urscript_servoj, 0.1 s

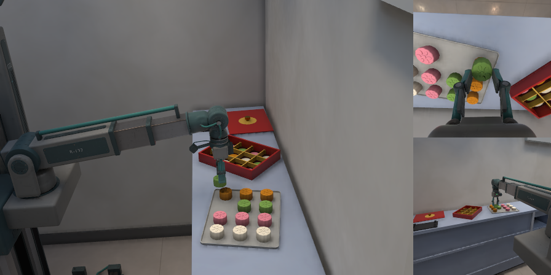R joints -1 97 104 104 0 -97 -3, 713 11 95, 0 -1 -100, -7 100 -1, 42. Torso joints 600. Base. Camera 670 -1399 938, 0 90 -44, 100 -3 -6
servoj([-0.0190, 1.6953, 0.104, 0.104, -0.0059, -1.6935, -0.0523])
rq_move(143)
set_torso([0.600])
set_base([0.000, 0.000, 0.0000])

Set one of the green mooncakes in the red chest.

servoj([-0.1309, 1.7095, 0.105, 0.105, -0.0027, -1.7092, 0.0596])
rq_move(150)
